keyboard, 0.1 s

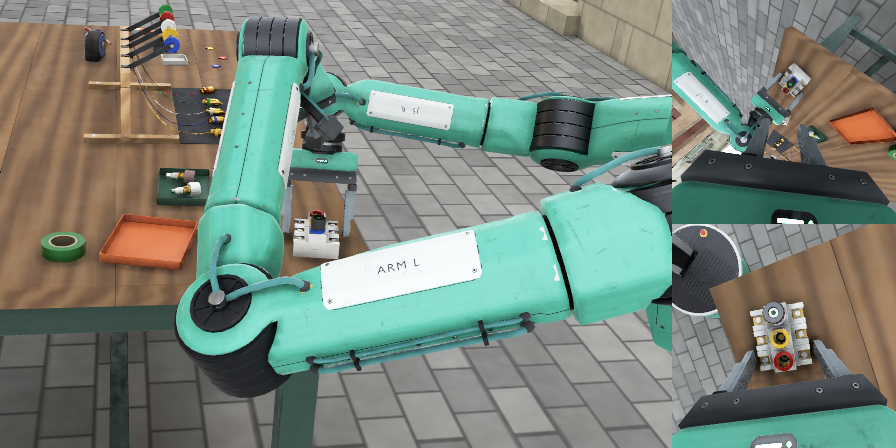R 27 635 1314, 1 95 -32, -100 0 -4, 84. L -13 435 1175, 15 75 65, -84 45 -32, 40. Camera 657, 4 43 90, 100 -9 0

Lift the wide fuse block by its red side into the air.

-
